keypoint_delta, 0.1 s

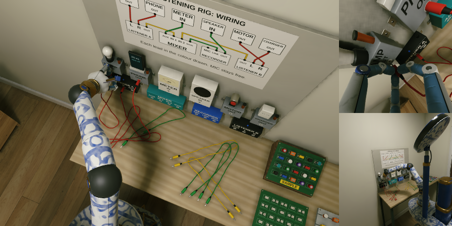R -240 1041 592, 22 68 70, -21 73 -65, 8, tips 0 -10 132, 12 6 133, -11 6 133. Base. Camera 1282, 1 93 38, 100 -1 0

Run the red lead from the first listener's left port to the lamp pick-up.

R497505497505497499508486511t500501500i489497492m511499493
